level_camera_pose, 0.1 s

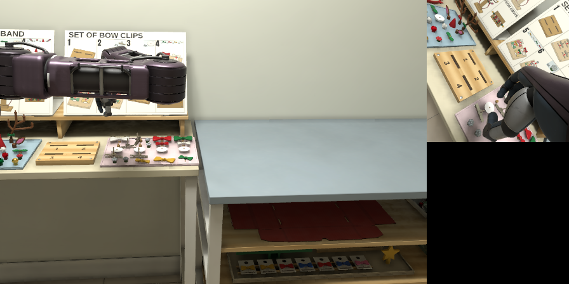R -304 410 1174, -1 100 -1, -51 0 86, 17, tips 13 16 91, 15 54 92, 5 37 62, -8 34 56, -18 33 50. Base. Camera 578, 1 38 92, 100 -3 0
R424602543499600499449500586017t500500500i500500500m500500500r500500500l500500500 B500500500

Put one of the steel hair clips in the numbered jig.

R425609547500600500455500589007t501510500i500499500
